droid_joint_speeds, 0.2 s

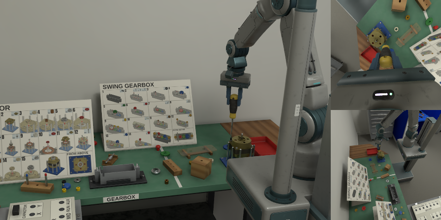R joints -23 16 -12 118 1 44 -136, 478 80 267, 5 -3 -100, 56 83 0, 31. Torso joints 597. Base. Camera -1018 715 846, 91 -21 -36, -22 -97 2

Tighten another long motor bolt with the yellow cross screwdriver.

[-0.34, 0.07, -0.36, -0.06, 0.09, 0.09, 1.52, 0.80, 0.001, 0.000, 0.000, 0.00]
